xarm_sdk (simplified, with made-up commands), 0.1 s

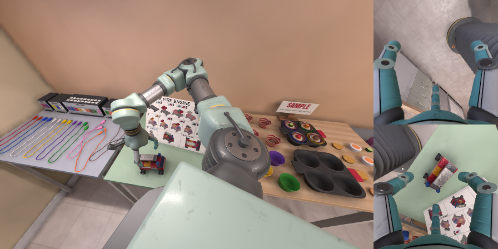R 380 -251 183, 1 0 -100, 52 -85 0, 99, tips 0 -57 147, 50 29 147, -50 29 147. L 269 409 379, 0 0 -100, 26 -97 0, 142, tips 0 82 147, 71 -41 147, -71 -41 147. Base. Head -62 45. Camera 62 -71 676, 33 -62 -71, -88 -47 0
right.set_servo_cartesian([379.5, -250.7, 183.5, -180.0, -0.4, 31.6])
right.set_gripper_position(591)
right.move_thumb(0.0, -57.2, 147.2)
right.move_index(49.8, 29.0, 146.9)
right.move_middle(-49.7, 29.0, 146.8)
left.set_servo_cartesian([268.9, 408.5, 379.1, -179.9, 0.0, 14.8])
left.set_gripper_position(850)
left.move_thumb(0.0, 82.0, 146.6)
left.move_index(71.1, -41.0, 146.5)
left.move_middle(-71.1, -41.0, 146.5)
base.move(0.0, 0.0, 0.0)
head.move(-62.0, 45.1)

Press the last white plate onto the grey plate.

right.set_servo_cartesian([368.1, -237.5, 188.4, -179.9, -0.3, 58.6])
right.set_gripper_position(621)
right.move_thumb(0.0, -60.2, 147.1)
right.move_index(52.1, 30.3, 147.2)
right.move_middle(-52.0, 30.2, 147.1)
left.set_servo_cartesian([269.0, 408.6, 378.9, -179.9, 0.0, 14.8])
base.move(-0.1, 0.0, 0.0)
